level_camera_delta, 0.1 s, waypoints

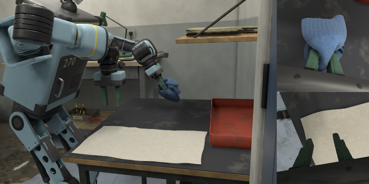R -115 275 973, 2 100 3, 96 -1 -29, 42. L 115 284 1210, 50 85 -16, -29 -1 -96, 15. Base. Camera 1175, -1 24 97, 100 5 0

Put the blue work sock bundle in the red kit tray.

R500500500500502500500 L500500500500501500496 B507466501
